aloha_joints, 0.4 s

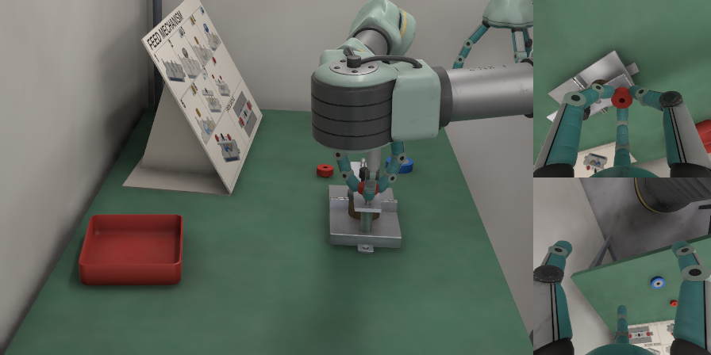R joints 98 33 -88 99 -122 116 118, 501 -145 173, 0 0 -100, 0 100 0, 142, tips 0 -82 147, 71 41 147, -71 41 147. L joints 78 66 -77 126 -131 116 157, 386 319 96, 0 0 -100, -73 68 0, 24, tips 0 20 146, 17 -11 146, -18 -10 146. Torso joints 377. Base. Camera -421 1199 605, 70 -59 -39, -63 -77 3
[1.364, 1.156, -1.338, 2.191, -2.294, 2.030, 2.740, 0.17, 0.000, 0.020, 0.146, 0.017, -0.011, 0.146, -0.018, -0.010, 0.146, 1.705, 0.571, -1.540, 1.733, -2.123, 2.030, 2.062, 1.00, 0.000, -0.082, 0.147, 0.071, 0.041, 0.147, -0.071, 0.041, 0.147, 0.377, 0.000, 0.000, 0.000]

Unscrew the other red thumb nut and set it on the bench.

[1.475, 1.248, -1.422, 2.053, -2.235, 2.002, 2.004, 0.06, 0.000, 0.007, 0.140, 0.003, -0.001, 0.138, -0.004, 0.000, 0.138, 1.705, 0.570, -1.540, 1.733, -2.123, 2.030, 2.063, 1.00, 0.000, -0.082, 0.147, 0.071, 0.041, 0.147, -0.071, 0.041, 0.147, 0.377, 0.000, 0.000, 0.000]
